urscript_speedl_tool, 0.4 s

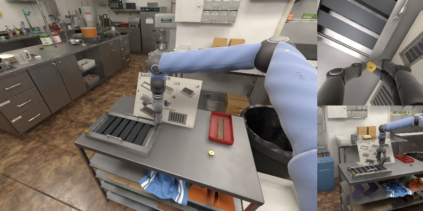R -5 572 627, 0 100 0, -6 0 100, 14, tips 0 -19 175, 15 16 177, -15 18 178. Head -9 35. Camera 633, 0 58 81, 100 0 0

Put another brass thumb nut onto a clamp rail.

speedl(in_tool([-0.001, 0.001, -0.003, 0.00, 0.00, -1.03]), a=5)
rq_move(219)
set_thumb([0.000, -0.023, 0.005])
set_index([0.000, 0.020, 0.003])
set_middle([0.000, 0.023, 0.004])
set_head([0.00, 0.00])
